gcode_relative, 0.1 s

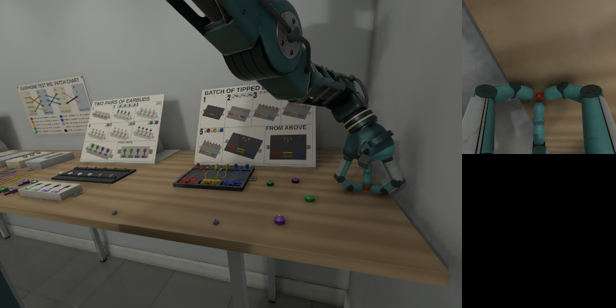R 592 185 -1, 15 4 -99, -22 98 0, 22, tips 0 -19 136, 16 9 135, -17 10 136. Base. Camera 195 -172 255, 20 93 -30, 97 -24 -10

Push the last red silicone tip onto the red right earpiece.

G91 G1 X0.0 Y0.0 Z0.0 A0.0 B0.0 C0.0 S20.7
M100 (thumb) 0.0 2.5 0.5
M100 (index) -2.1 -1.6 0.0
M100 (middle) 2.1 -0.9 0.0
